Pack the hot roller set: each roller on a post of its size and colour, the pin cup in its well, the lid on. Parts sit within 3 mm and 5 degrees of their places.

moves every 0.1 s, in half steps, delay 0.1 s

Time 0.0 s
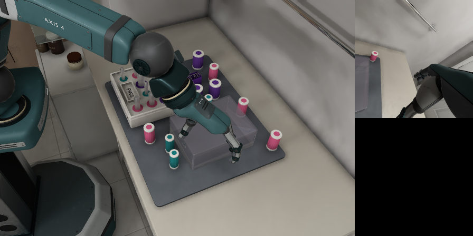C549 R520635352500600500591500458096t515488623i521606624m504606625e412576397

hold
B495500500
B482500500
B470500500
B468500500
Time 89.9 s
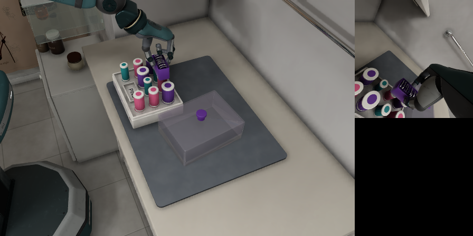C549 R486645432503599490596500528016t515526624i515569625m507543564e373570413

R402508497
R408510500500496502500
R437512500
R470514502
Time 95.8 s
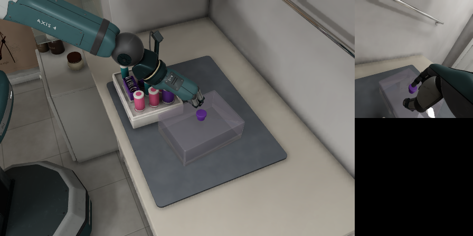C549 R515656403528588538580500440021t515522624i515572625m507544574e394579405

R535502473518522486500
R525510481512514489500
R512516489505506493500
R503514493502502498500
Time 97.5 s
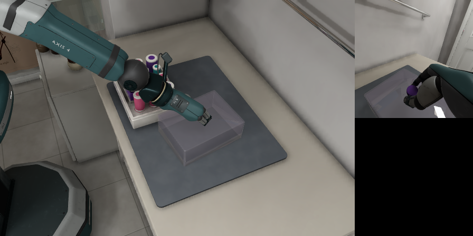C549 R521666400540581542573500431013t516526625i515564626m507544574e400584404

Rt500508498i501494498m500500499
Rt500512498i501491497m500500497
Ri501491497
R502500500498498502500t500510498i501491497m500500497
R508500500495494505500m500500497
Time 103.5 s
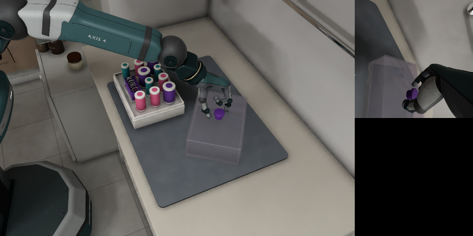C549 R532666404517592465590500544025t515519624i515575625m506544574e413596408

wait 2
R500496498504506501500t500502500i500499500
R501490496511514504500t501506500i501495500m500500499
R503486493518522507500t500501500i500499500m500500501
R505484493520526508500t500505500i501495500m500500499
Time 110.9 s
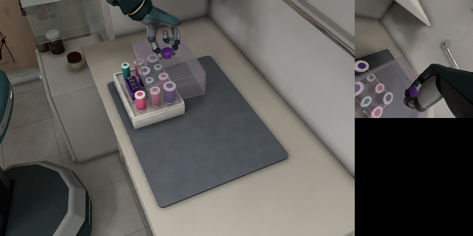C549 R493634430512597478590499544012t515526624i516561625m507545562e374570413

R430502546500490502500
R452510534500494502500
R475516519500496502500
R491512508
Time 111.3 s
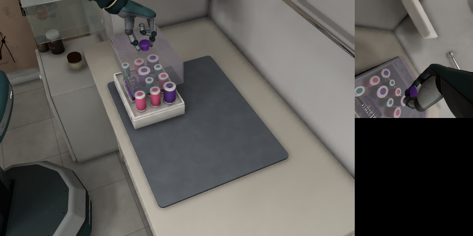C549 R480636438513597479587499550012t515526624i516561625m507545562e365568413

R497504505t498508498
R498500502
hold
hold
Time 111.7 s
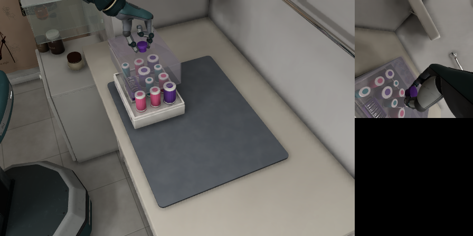C549 R479637439512597479586500551012t514527624i516561625m507545562e365568413

Rt501508498
R500500500
hold
hold
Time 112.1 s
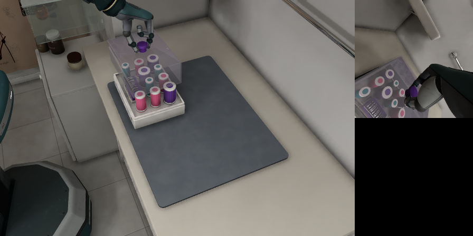C549 R479637439512597479586500551012t514526624i516561625m507545562e365568413

R504500497504504499500
R507506495506508497500
R507520493505508495500
R503534493505506495500
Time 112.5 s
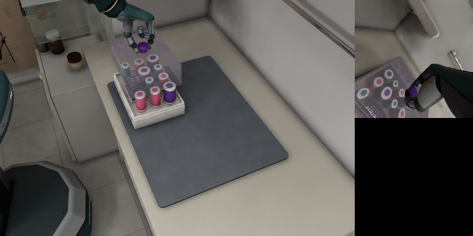C549 R480639438513597482588497547012t514526624i516561625m507545562e366568413

R501544496503504493500
R499548496501500494500
R497540496501500496500
R498528498501500496500
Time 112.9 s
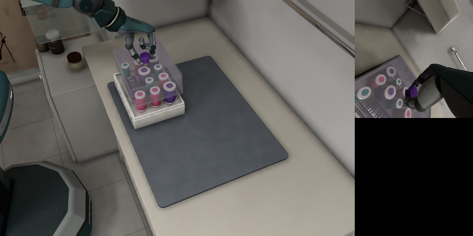C549 R481649438517597483589493545012t514526624i516561625m507545562e367568413

R498524498
R498520498
R492512500
R486502503
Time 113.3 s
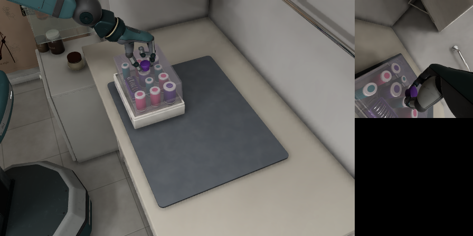C549 R480654437518597484589491545012t514527623i516561625m507545562e368569413

R488498500
R494500499
R502504498498500502500
R505506495499500504500
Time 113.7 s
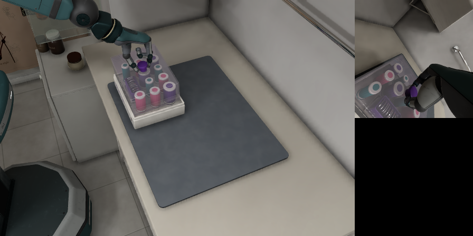C549 R478654438518597484589491546012t514527623i516561625m507545562e366568413

R507506497500502508500
R508508498498502509500t502508499
R510508500498500509500
R508508500499500506500t502506499i501494499
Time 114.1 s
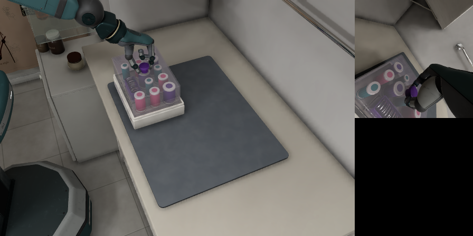C549 R480655437513598483589496545011t514527623i515562625m507545562e370569413

R506506501t500502500i500498500
R502504500t500499499i500502500
R500504500t500497500i500504500
Rt500495500i500506500
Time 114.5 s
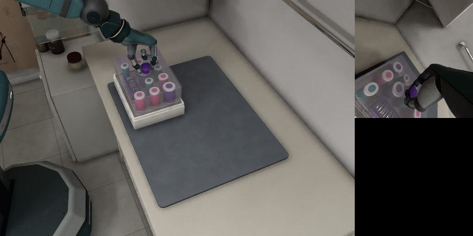C549 R481655437511598482589499545013t514525624i515562625m507545562e372570414

Rt501489501i500516501m500499505
Rt501488501i500517501m500499506
Rt502489500i500516500m500500506
R500500500t502490500i500513500m500500506
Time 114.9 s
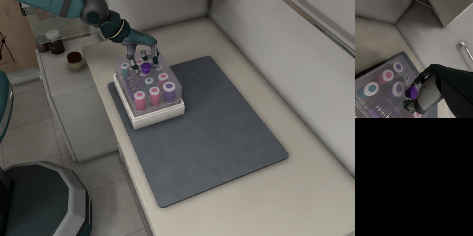C549 R481655437511598482589498545029t514516624i515576625m507544567e371570414

R500480500t502486499i500515499m500500506
R498454500t502487500i500508500
R491428498t500499500i500499500
R483414497t499506501i500494501
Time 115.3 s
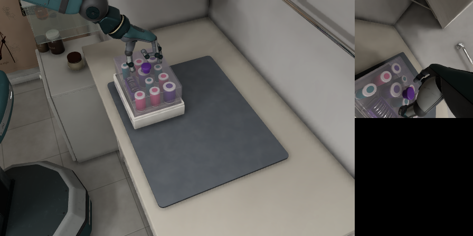C549 R480649437510598482589499545051t516501624i515591625m507544574e368569413

R470418494
R462430491
R466454492t500502500
R476476494
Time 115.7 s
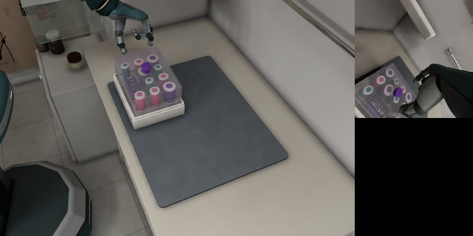C549 R474632436511598482589498545041t515508625i515585626m507544574e358567411

R489490496
R495496497
R498498498
R498498500
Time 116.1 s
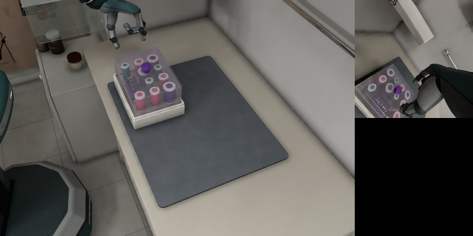C549 R471630435511598482589499545040t515509625i515585626m507544574e356567410

hold
hold
hold
R502504500
R513522502t500510500i500489500
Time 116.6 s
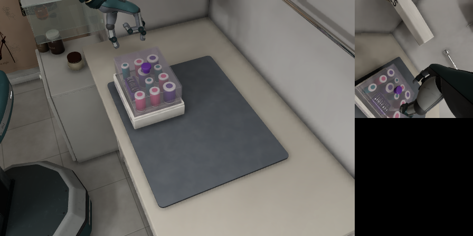C549 R471630435510598482589499545040t515509625i515585626m507544574e356567410

R525544503498500502500
R536562505t500510500i500490500
R540568506t500503500
R529554504500500500500t500502500
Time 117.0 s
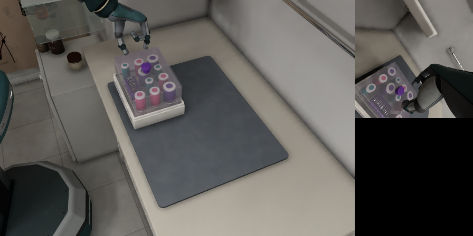C549 R476638436509598482589500545026t515518625i515574626m507544574e362567412

R517532503t500501499i500496499
R509514502t500502500i500499500
R504506501t500501500
R502504500
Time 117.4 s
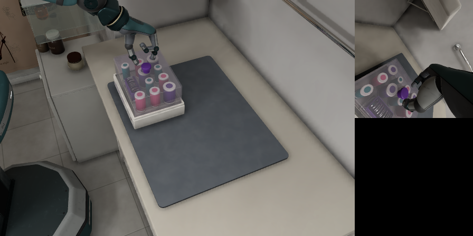C549 R481647437509598482589500545022t515521624i515571625m507544574e369569413

R500502500i500501500
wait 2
R500500500
hold
R500504500
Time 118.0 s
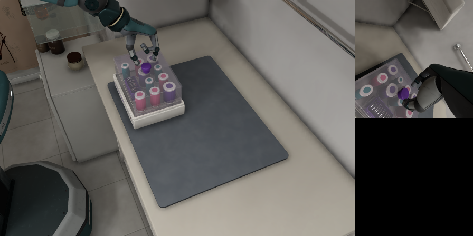C549 R481647437509598482589500545022t515521625i515572626m507544574e369569413

R495516497
R491528496500502500500t500505500i500494500
R493530497
R498528498t500505500i500494500
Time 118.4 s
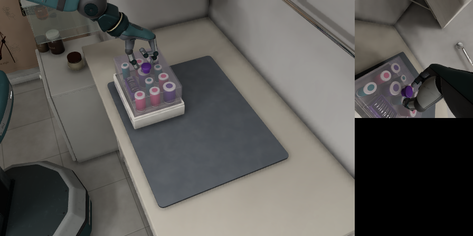C549 R480652436509598482590500545017t516524625i515570626m507544574e370569413

R500520498t500505500i500500499
R500508500t500505500
R500500500500500500500t500501499i500497499
Rt500504499i501491499m500500499
R500500500t500507498i501487498m500500497
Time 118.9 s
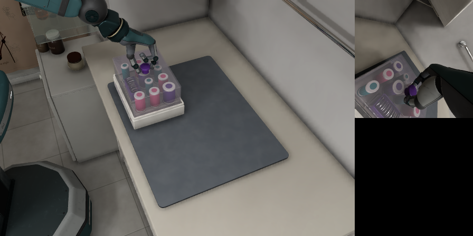C549 R480655436509598482590500544014t515528625i515569625m507544574e371569413

Rt500510498
Rt501510497m500500497
Rt501511497m500500497
Rm500500497
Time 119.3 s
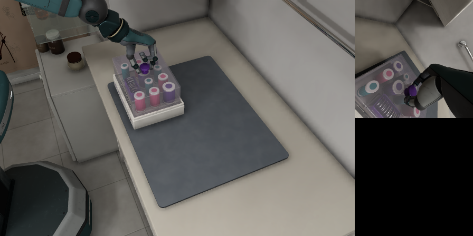C549 R480655436509598482590500544012t515528624i515566625m507544570e371569413

Rt501510498i502490498m500500497
hold
R500494500m500500497
R500480500
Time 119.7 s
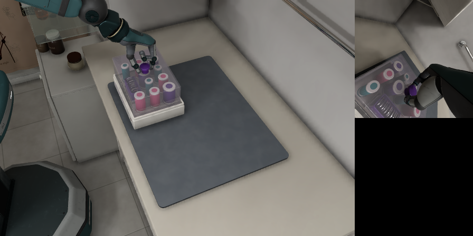C549 R480655436509598482590500544011t516529624i516566626m507544567e371569413

R500466500m500500497
R500466500
R500474500
R500484500m500501499
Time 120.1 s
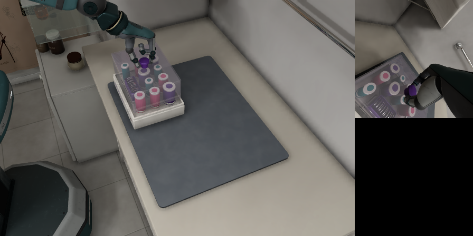C549 R480648436509598482590500544012t516528624i516565626m507544564e368569413

R498492500
R500496500
R500496500
hold
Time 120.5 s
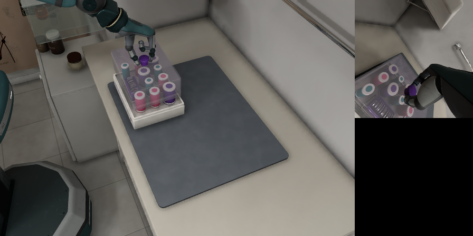C549 R480647436509598482590500544012t516528624i516565626m507545563e368569413

hold
hold
R500510502501500496500
R500522502502500489500
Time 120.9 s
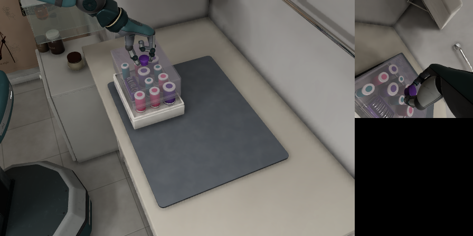C549 R480648436510598482590499544012t516528624i516565626m507545563e368569413

R500522502502500489500
R500516500503500493500
R500514500501500496500
R500514498
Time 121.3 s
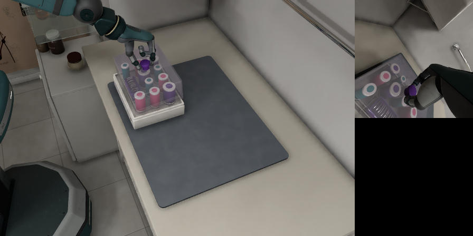C549 R480652437516597483589493544012t516528624i516565626m507545563e368569413

R497510493500502500500
R493502487
R494498489
R495500495
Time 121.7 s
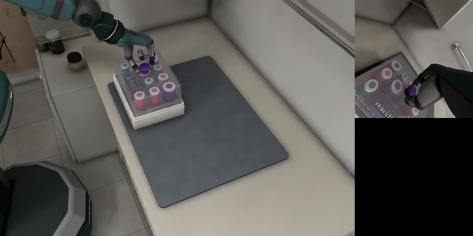C549 R479654435516597483590493544012t516528624i516565626m507545563e368569413

R498504500
R501506504499498504500
R505506507500498508500
R507506507500500508500
